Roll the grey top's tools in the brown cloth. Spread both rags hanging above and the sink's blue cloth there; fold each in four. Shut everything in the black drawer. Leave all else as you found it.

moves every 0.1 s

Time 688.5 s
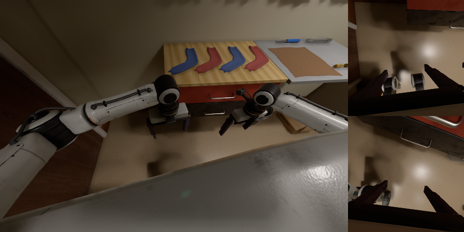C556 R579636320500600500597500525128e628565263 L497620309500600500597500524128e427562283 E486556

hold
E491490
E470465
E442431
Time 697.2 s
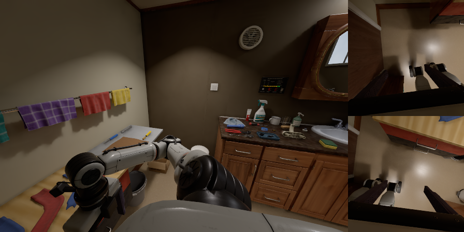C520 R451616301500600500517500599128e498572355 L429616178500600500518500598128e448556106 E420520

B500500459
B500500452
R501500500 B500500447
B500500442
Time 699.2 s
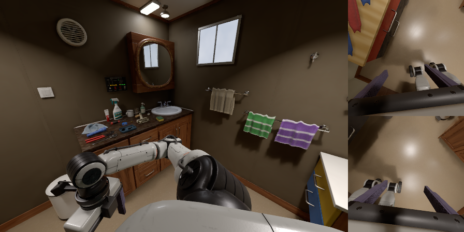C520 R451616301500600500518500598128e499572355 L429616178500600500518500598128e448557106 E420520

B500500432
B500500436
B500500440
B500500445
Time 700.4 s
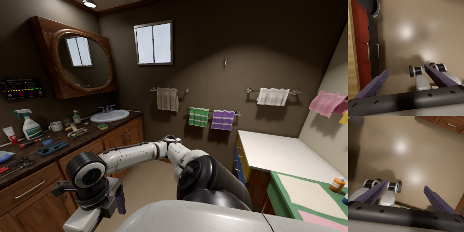C520 R451616301500600500518500598128e498572354 L429616178500600500518500598128e448557106 E420520

B502500499
B507500500
B513500500
B518500500
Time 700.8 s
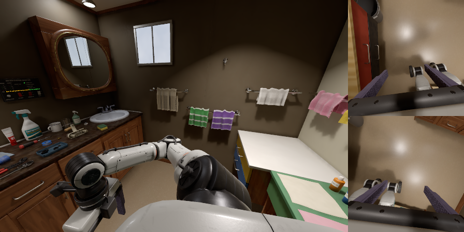C520 R451616301500600500518500598128e498572355 L429616178500600500518500598128e448556105 E420520

B523500500
B529500500
B534500499
B539500499
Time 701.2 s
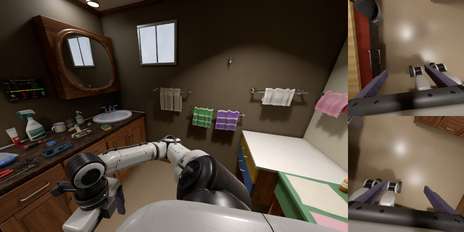C520 R451616301500600500518500598128e498572355 L429616178500600500518500598128e448556105 E420520

B543500500
B548500500
B552500500
B556500499
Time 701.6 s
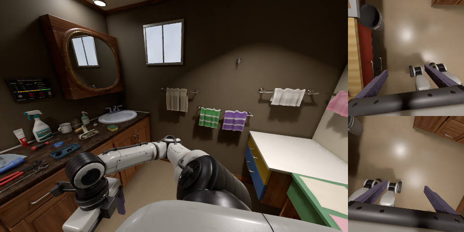C520 R451616301500600500518500598128e498572354 L429616178500600500518500598128e448556105 E420520

B559500499
B562500499
B564500500
B567500500
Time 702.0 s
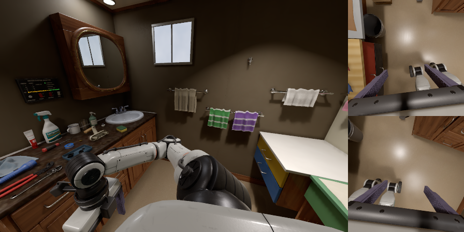C520 R451616301500600500518500598128e498572354 L429616178500600500518500598128e448556105 E420520

B569500500
B570500499
B571500499
B572500499
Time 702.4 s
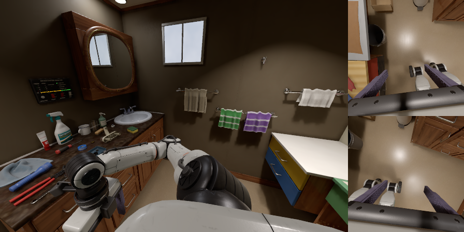C520 R451616301500600500518500598128e498572354 L429616178500600500518500598128e448556105 E420520

B573500500
B572500500
B571500499
B570500499
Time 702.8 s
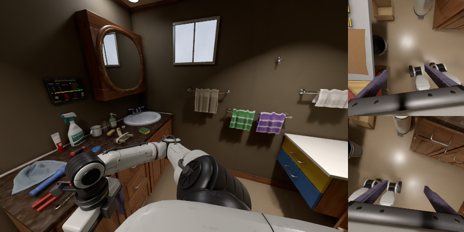C520 R451616301500600500518500598128e495572355 L429616178500600500518500598128e444556106 E420520

B569500499
B567500500
B564500500
B561500499
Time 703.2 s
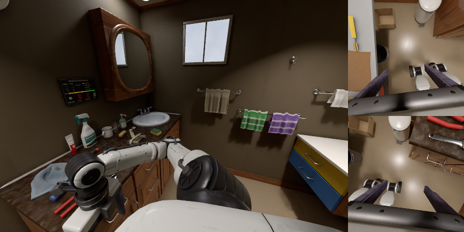C520 R451616301500600500518500598128e498572354 L429616178500600500518500598128e448556105 E420520

B558500499
B555500500
B552500500
B547500499
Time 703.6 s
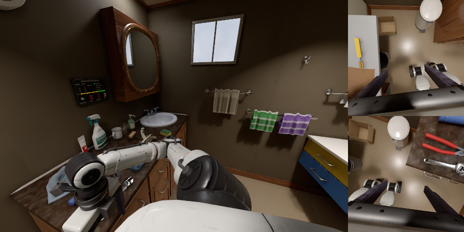C520 R451616301500600500518500598128e498572354 L429616178500600500518500598128e448556105 E420520

B542500499
B538500500
B533500500
B528500500
